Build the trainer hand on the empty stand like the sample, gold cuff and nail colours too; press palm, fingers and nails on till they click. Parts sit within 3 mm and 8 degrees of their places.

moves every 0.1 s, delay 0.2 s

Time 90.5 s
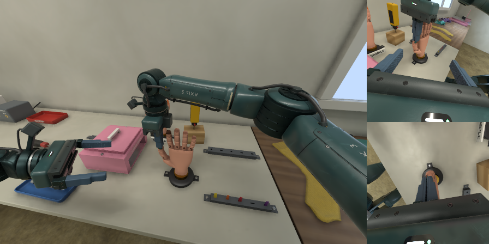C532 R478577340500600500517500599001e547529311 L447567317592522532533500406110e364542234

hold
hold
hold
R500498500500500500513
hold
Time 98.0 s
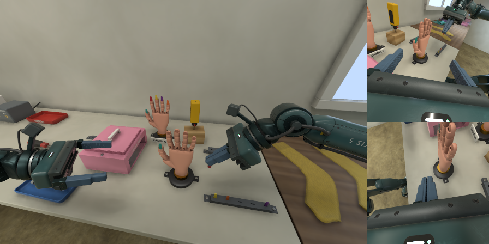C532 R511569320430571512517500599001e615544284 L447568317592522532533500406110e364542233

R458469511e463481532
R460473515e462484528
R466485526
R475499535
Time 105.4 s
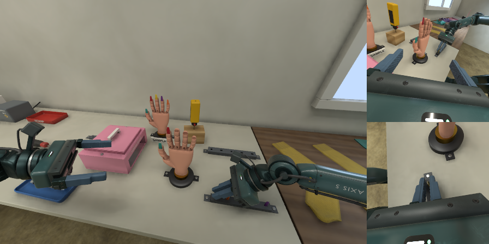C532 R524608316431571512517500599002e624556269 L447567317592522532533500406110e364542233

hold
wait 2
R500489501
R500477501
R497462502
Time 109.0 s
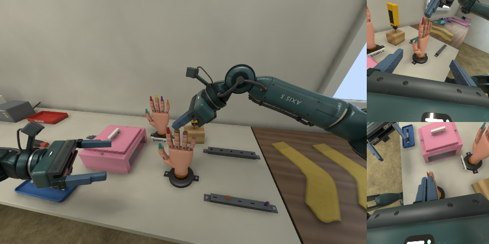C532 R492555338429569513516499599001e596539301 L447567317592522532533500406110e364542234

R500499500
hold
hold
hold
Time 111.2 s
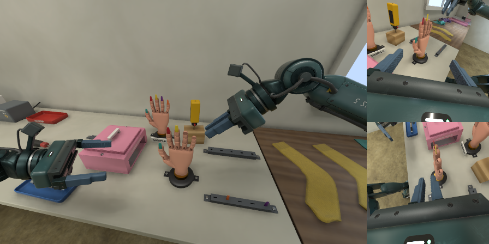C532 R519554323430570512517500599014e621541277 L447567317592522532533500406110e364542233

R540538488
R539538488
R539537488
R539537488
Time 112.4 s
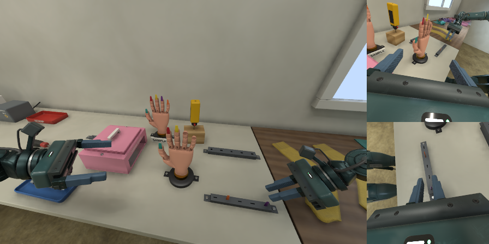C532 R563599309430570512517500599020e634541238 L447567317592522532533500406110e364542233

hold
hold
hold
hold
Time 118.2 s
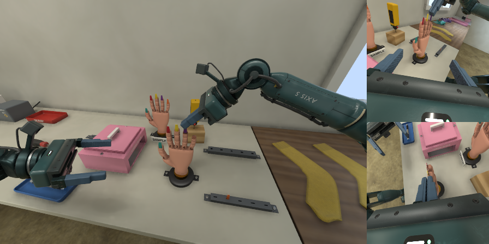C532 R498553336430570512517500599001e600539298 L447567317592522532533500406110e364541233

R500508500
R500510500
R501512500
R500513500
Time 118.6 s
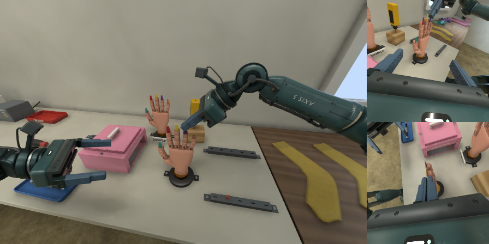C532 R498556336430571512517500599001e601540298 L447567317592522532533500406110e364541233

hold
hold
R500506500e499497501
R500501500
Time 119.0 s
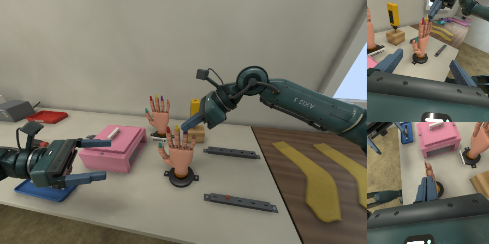C532 R498556337429570513517499598001e601541298 L447567317592522532533500406110e364542233

R500499499
hold
hold
R501499500500499500513
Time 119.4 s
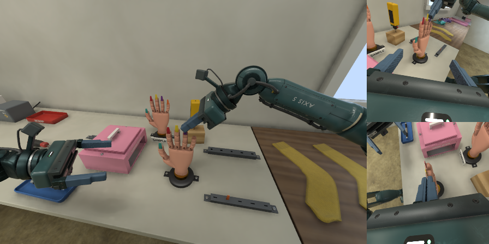C532 R498556336430571512517500599001e601540297 L447567317592522532533500406110e364542233

hold
hold
hold
hold
hold
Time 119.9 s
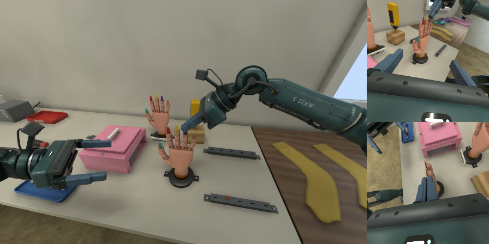C532 R498557336430570512516500599001e601540298 L447567317592522532533500406110e364541233

hold
hold
R505490497
R512482492
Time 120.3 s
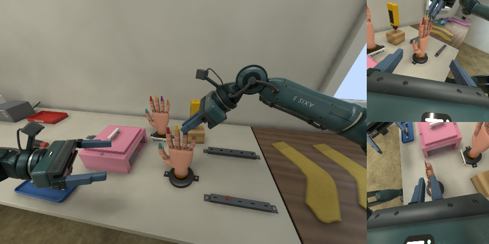C532 R499556336430571512516500599014e601540298 L447567317592522532533500406110e364542233

R525484482
R535496473
R540509470
R538521472500500500503
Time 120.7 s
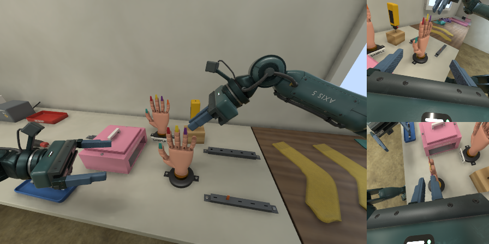C532 R508551330430570512517500599014e609539291 L447567317592522532533500406110e364542233

R532533478
R525542484
R521548488499500499500
R520549489
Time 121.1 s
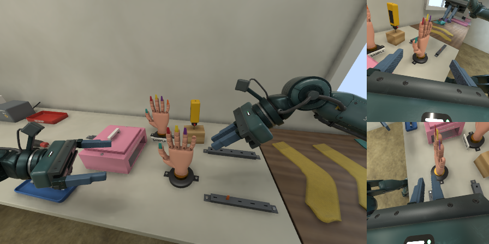C532 R521563320430570512517499599017e622545276 L447567317592522532533500406110e364542233

R520549490e514508471
R520549490500500500503e511506473
R518550491e509505477
R515549492
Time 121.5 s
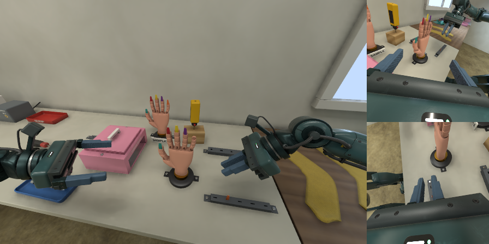C532 R530584316430571512517500599020e627549264 L447568317592522532533500406110e364542233

R510540495
R504529498
R501516499
hold
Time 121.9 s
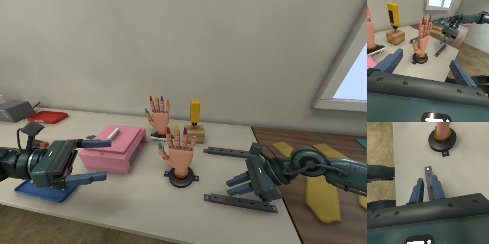C532 R534601314430571512517500599020e629552259 L447567317592522532533500406110e364542233

R500500500
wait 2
R500500500
R500503500
R499509501
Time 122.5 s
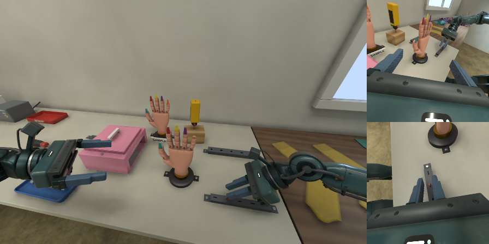C532 R534602314430571512517500599020e629552259 L447567317592522532533500406110e364542233

R499513501
R499514500
R500511499
R500505500
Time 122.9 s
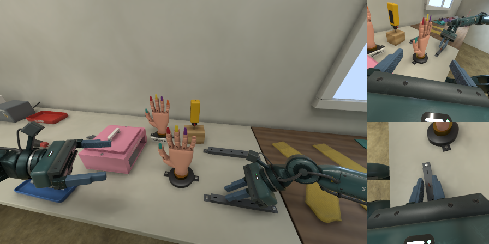C532 R534607314430571512517500599020e628554260 L447567317592522532533500406110e364542233

hold
hold
R500500500500500500480
hold
hold
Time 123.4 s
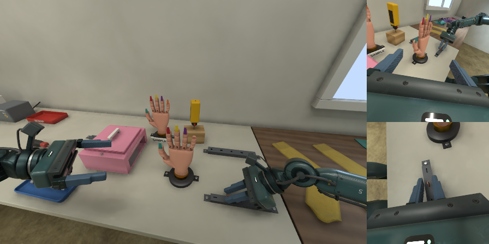C532 R534608314430571512517500599020e628554260 L447567317592522532533500406110e364542233

hold
hold
hold
hold
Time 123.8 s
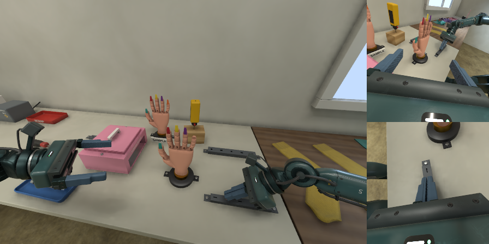C532 R534608314430571512517500599001e628554260 L447567317592522532533500406110e364542233

hold
R500490500
R500479501
R498465501
R495456502
R487452504
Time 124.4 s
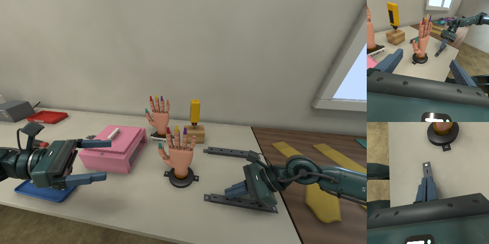C532 R534602314430571512517500599001e629552259 L447567317592522532533500406110e364542233

R479453506
R473455508
R472455508e485490533
R472456508e482487534
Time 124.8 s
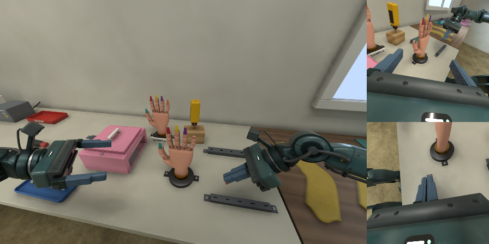C532 R527583316431571512517500599001e626549268 L447567317592522532533500406110e364542233

R472456509e480486534
R471457511e476485535
R471461515e474484534
R474477525e473490531
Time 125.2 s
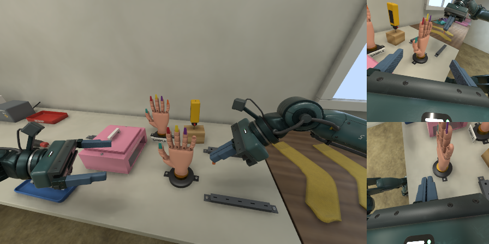C532 R516564320431571512517500599001e617543282 L447567317592522532533500406110e364542233

R479494534e475497526
R487504531
R495505521
R499505510
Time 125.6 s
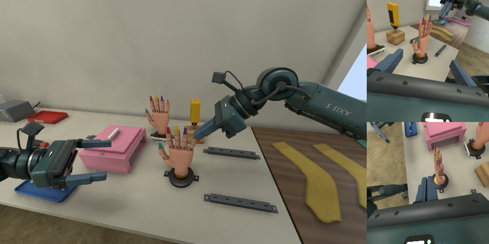C532 R506556330431571512517500599001e607541293 L448567317592522532533500406110e364541233

R500503504
hold
R501500501
hold
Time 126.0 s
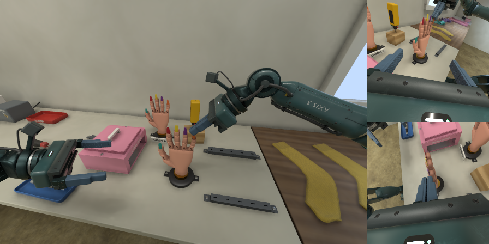C532 R505558334430571512517500599001e606542294 L447567317592522532533500406110e364541233

hold
R500501502
R500503503
R500506502
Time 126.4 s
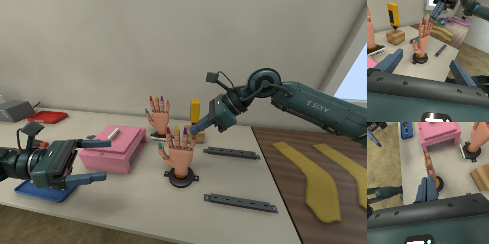C532 R505558335430571512517500599001e606542294 L447567317592522532533500406110e364541233

R500508501
R500512500
R500514500
R500512500
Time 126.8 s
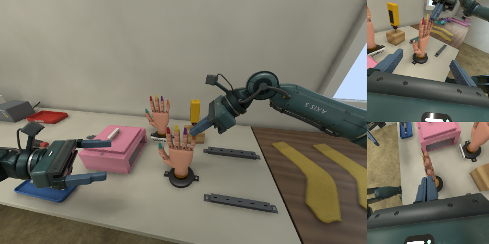C532 R505560336430571512517500599001e606543293 L447567317592522532533500406110e364542233

hold
hold
hold
R500505500
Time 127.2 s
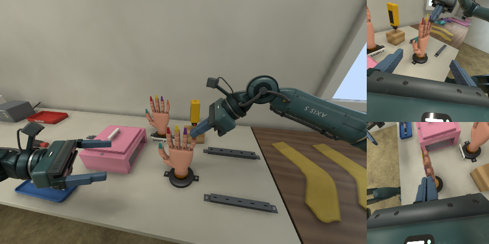C532 R505561336429570513517499599001e607544293 L447567317592522532533500406110e364542234

R500500500
R500498500
hold
hold
R500498500500500500513
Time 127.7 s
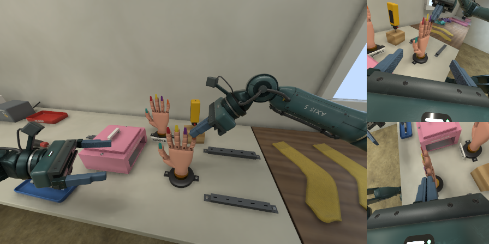C532 R505561335430570512517500599001e606543293 L447567317592522532533500406110e364541233

hold
hold
hold
hold
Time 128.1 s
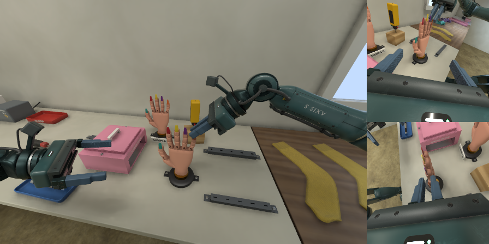C532 R505560335430570512517500599014e606543293 L447567317592522532533500406110e364541233

hold
R504491499
R509482496500500500511
R520478488
R530482480500500500515
R536484476
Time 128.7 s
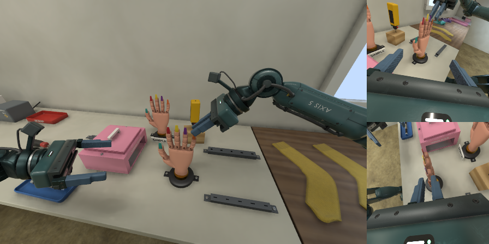C532 R508556334430570512517500599024e609541291 L447567317592522532533500406110e364542233

R535486476500500500506
R528489480
R520493485499499499500
R510497492
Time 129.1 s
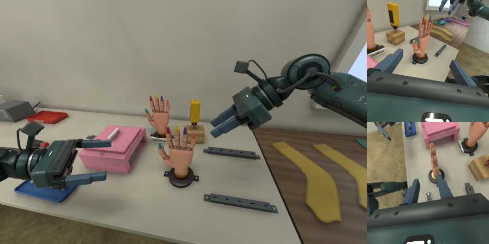C532 R522549325430570513517500598040e619540279 L447567317592522532533500406110e364542233

hold
R500500500
hold
hold
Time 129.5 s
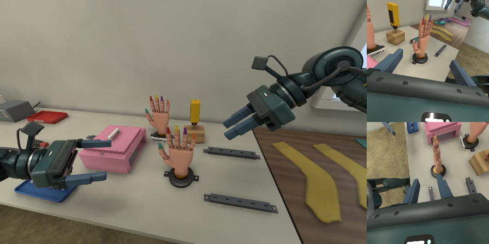C532 R526548322430571512517500599040e621540277 L447567317592522532533500406110e364542233

hold
hold
hold
hold
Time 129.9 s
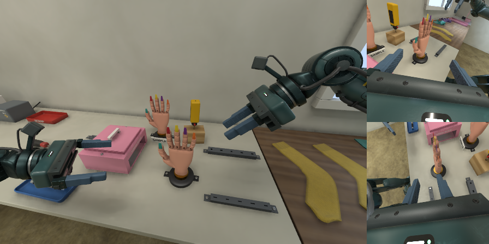C532 R526548322430571511517500599040e621540277 L447567317592522532533500406110e364542233

hold
hold
hold
hold
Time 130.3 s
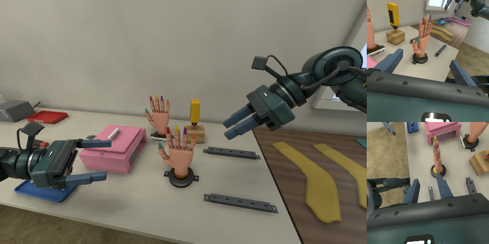C532 R526548322431571511517500599040e621540277 L447567317592522532533500406110e364542233

done
